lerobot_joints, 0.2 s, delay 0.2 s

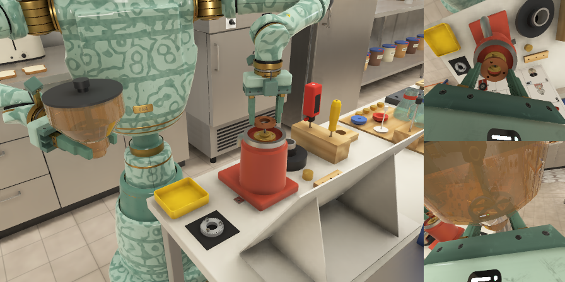R joints 89 56 -112 120 132 28 112, 517 -104 1080, 69 70 -18, 71 -70 0, 52. L joints 99 67 -104 125 114 -95 76, 379 293 1008, 1 -1 -100, 18 98 -1, 57. Torso joints 383. Base. Camera 1086 -38 1374, -85 22 -49, 27 96 -3
{"right_j1.pos": 88.5, "right_j2.pos": 55.8, "right_j3.pos": -111.8, "right_j4.pos": 119.7, "right_j5.pos": 132.2, "right_j6.pos": 28.2, "right_j7.pos": 112.0, "right_grip.pos": 47, "left_j1.pos": 99.1, "left_j2.pos": 67.2, "left_j3.pos": -104.4, "left_j4.pos": 124.6, "left_j5.pos": 113.6, "left_j6.pos": -95.2, "left_j7.pos": 75.8, "left_grip.pos": 52, "t1.pos": 383.4, "forward.pos": 0.0, "left.pos": 0.0, "turn_left.pos": 0.0}

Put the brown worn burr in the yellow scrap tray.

{"right_j1.pos": 89.0, "right_j2.pos": 55.9, "right_j3.pos": -112.0, "right_j4.pos": 120.1, "right_j5.pos": 132.7, "right_j6.pos": 28.4, "right_j7.pos": 111.6, "right_grip.pos": 38, "left_j1.pos": 101.4, "left_j2.pos": 56.5, "left_j3.pos": -105.6, "left_j4.pos": 128.2, "left_j5.pos": 114.6, "left_j6.pos": -94.9, "left_j7.pos": 80.2, "left_grip.pos": 43, "t1.pos": 382.1, "forward.pos": 0.0, "left.pos": 0.0, "turn_left.pos": 0.0}
